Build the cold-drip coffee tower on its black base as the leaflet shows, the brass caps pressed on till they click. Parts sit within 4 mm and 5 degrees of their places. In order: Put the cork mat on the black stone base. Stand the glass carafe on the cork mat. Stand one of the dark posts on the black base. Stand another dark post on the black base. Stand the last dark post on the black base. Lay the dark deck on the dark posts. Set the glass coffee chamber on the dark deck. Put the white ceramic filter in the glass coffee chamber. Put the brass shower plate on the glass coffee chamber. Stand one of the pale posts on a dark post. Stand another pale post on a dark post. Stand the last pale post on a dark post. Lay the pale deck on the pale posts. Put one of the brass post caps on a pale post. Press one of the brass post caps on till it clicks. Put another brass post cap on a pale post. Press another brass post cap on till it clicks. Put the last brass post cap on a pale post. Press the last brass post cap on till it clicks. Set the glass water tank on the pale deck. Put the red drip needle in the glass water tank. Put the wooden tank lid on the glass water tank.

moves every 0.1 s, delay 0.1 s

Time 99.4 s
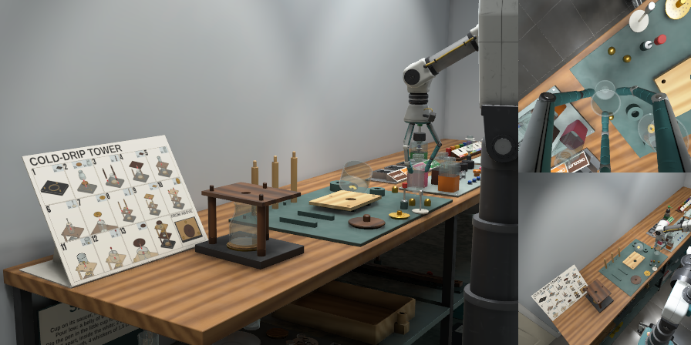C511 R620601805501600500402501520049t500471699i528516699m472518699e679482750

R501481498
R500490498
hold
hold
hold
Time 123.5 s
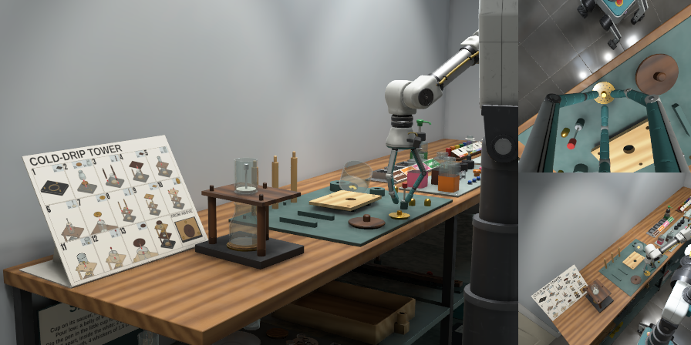C511 R596612743500600500402500519027t500480699i518510699m483510700e671488752

R500499498
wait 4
R500498499
hold
hold
hold
R500508500
R500518501
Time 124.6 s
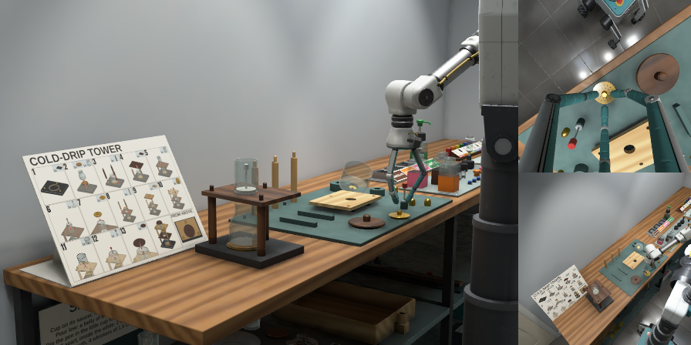C511 R596612743500600500402500519027t500480699i518510699m483510700e671488752

R500524500
R501522500
R501514499
R501506499501500501500
hold
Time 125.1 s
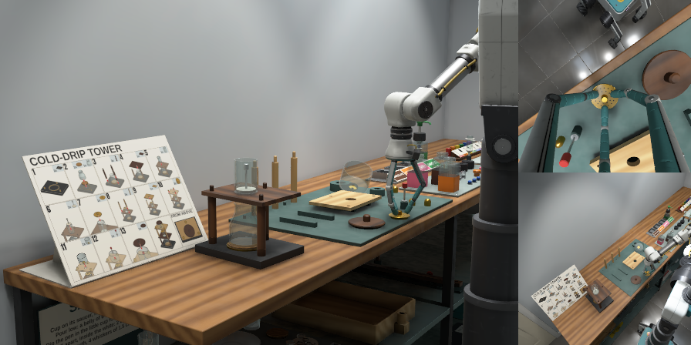C511 R596621744501600500402501519027t500480699i518510699m483510700e667491753

hold
Ri500501500
hold
hold
Rm499500500
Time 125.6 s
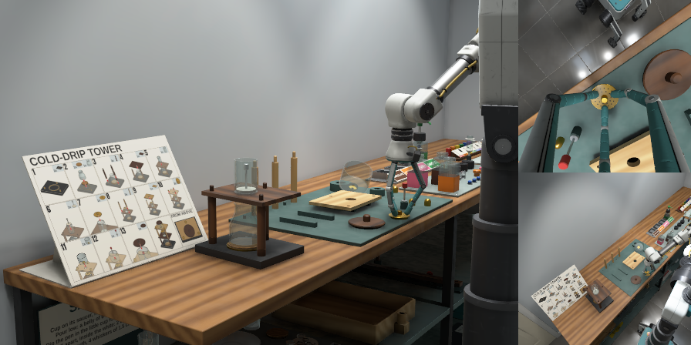C511 R596622744500600500402500519027t500480699i518510699m483510699e667491753

hold
R501499499
hold
hold
Rt500503500i496498500m504498500
hold
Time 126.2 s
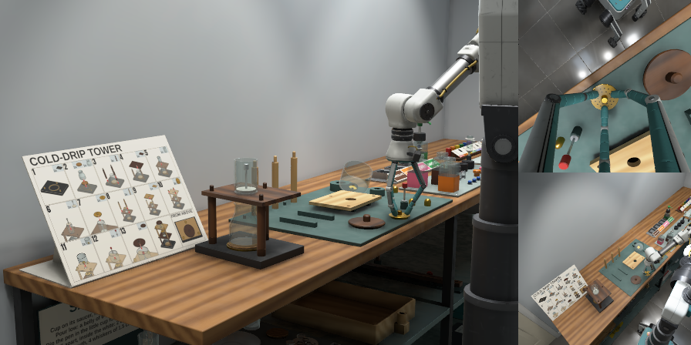C511 R596622744500600500402500519027t500480699i517510699m482510699e667491753

Rt500503500i496497500m504498500
Rt500503500i496497500m504498500
Rt500503500m504498500
Rt500503500i496498500m504498500
Rt500503500i496498500m504498500
